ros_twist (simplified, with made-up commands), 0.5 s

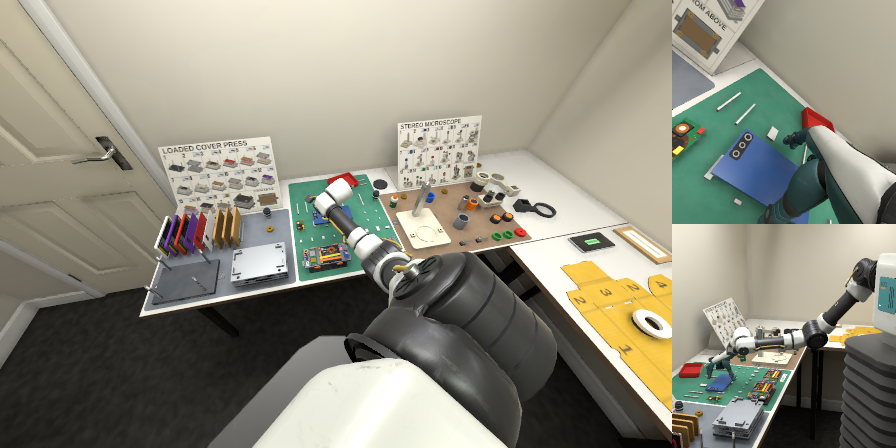R 519 -535 820, -1 -4 -100, 83 -56 1, 96, tips 15 -12 123, 23 104 125, 6 105 125, -10 40 66, -21 39 60. Base. Head -47 49. Camera 50 -62 1504, 45 -48 -76, -73 -69 1

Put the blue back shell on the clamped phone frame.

twist: {linear: {x: -0.001, y: 0.000, z: -0.027}, angular: {x: 0.00, y: 0.00, z: 0.00}}
gripper: {position: 0.084}
thumb: {thumb_x: 0.000, thumb_y: 0.018, thumb_z: 0.004}
index: {index_x: 0.001, index_y: -0.011, index_z: 0.004}
middle: {middle_x: 0.000, middle_y: -0.013, middle_z: 0.000}
ring: {ring_x: 0.000, ring_y: 0.000, ring_z: 0.000}
little: {little_x: -0.001, little_y: 0.002, little_z: -0.001}
cmd_vel: {linear: {x: 0.000, y: 0.000}, angular: {z: 0.000}}
head: {pan: 0.00, tilt: 0.00}
